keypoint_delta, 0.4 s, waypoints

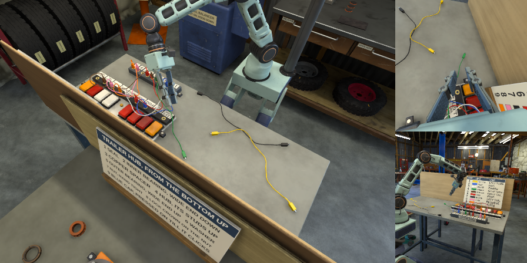R -89 667 637, 25 76 -59, -54 -40 -74, 28. Base. Camera 836, 2 81 59, 100 -3 0

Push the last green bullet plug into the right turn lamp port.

R514568437523469472495490491
